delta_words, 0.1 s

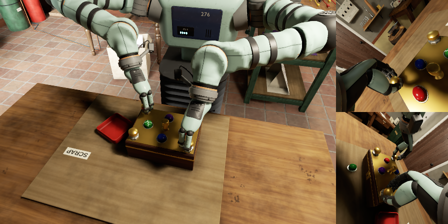R -76 442 477, -1 100 1, 41 2 -91, 18, tips 14 25 104, 20 55 106, 5 55 105. L 44 443 343, 0 100 0, 36 0 93, 17, tips 13 -26 104, 20 -55 105, 5 -56 105. Base. Camera 558, -1 70 71, 100 2 0

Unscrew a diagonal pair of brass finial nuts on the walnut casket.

R left 1 down 1 ccw 27 tipright 1 close 15t501514495i499492498m500494497 L near 2 ccw 27 close 15t501487496i499507498m500508497 B500500500
